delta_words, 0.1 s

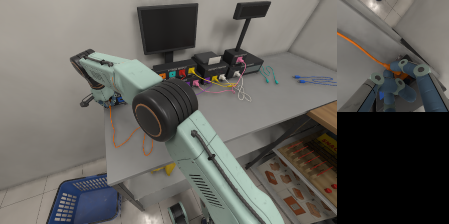R -295 450 471, -11 97 23, -48 -26 84, 16, tips 0 28 102, 8 -2 142, -11 -4 142. Base. Head -21 47. Camera 490, 0 73 68, 100 0 0

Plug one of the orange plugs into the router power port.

R left 1 up 1 away 3 tipaway 1 open 8t500500499i474497482m524499486 B500500500
